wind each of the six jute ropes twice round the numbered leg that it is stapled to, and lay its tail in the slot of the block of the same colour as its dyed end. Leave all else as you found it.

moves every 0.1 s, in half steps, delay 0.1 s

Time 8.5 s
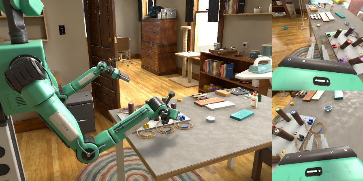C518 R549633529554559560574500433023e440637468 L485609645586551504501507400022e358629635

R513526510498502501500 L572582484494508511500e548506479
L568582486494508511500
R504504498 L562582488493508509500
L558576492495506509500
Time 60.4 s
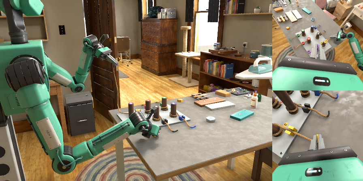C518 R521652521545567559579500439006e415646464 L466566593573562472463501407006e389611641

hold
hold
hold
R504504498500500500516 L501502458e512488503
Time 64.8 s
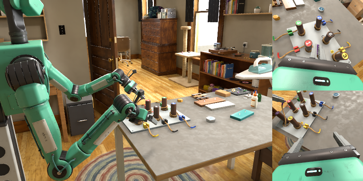C518 R505621503543565563582500443110e415646454 L506620588574565483478500403006e389624627

L446530591501496502500
L436530584501496502500
L431532578
L433534577499496503500
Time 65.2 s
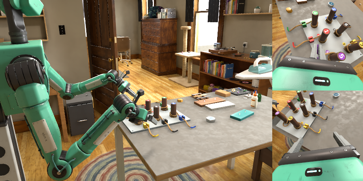C518 R505621503543564563582500443110e415646454 L494626607574566485480500402006e373623637

L443538579
L459546572500496500500
L473556559
L487564536
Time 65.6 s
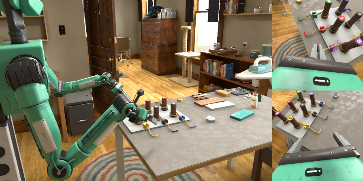C518 R505621504543564563582500443110e415646454 L483635623574566487483499402006e355621645

L496568515
L502562504
L501554502
L500532500
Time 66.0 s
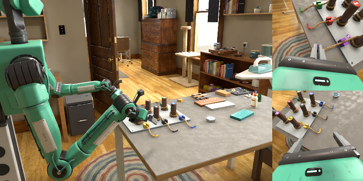C518 R505621504543565563582500443110e415646454 L482648626574566487483499402006e350622644

L502512499
hold
L502506499501500502500
L500506500501500502516
hold
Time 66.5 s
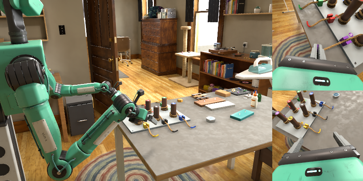C518 R505621504544565563582500443110e415646454 L482650626574566487483500401006e350623643

hold
hold
L502498499
L500478500
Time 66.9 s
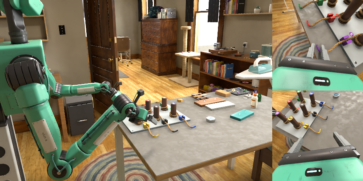C518 R505621504543565563582500443110e415646454 L481650626574567487483500401022e350623643

L496456502
L486436502500502500500
L472426501500502500540
L458428503499504498540
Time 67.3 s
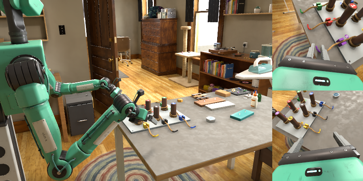C518 R505621504543565563582500443110e415646454 L479641627573566487482500402022e349620646

L444438502499504498540
L438444503499504498540
L437450501500504500540
L448462501500504500540
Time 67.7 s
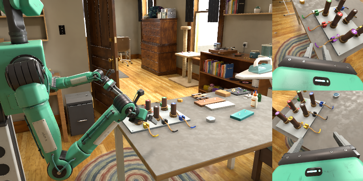C518 R505621504543564563582500443110e415646454 L467627628574565485480500402043e339612653

L461472501500504500540
L482486499500502500539
L497496499
hold
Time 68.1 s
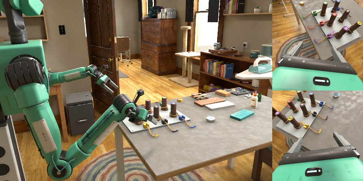C518 R505621504544564563582500443110e415646454 L458620628574565484478500402110e330605657

hold
hold
hold
hold
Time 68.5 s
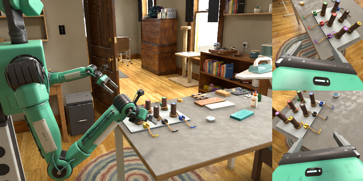C518 R505621504543565563582500443110e415646454 L458620628574565484478500402110e330605657

hold
hold
hold
hold
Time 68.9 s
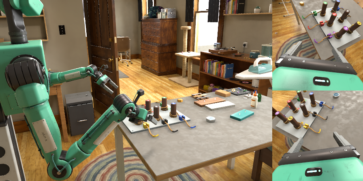C518 R505621504543565563582500443110e415646454 L458620628574565484478500402110e330605657

done
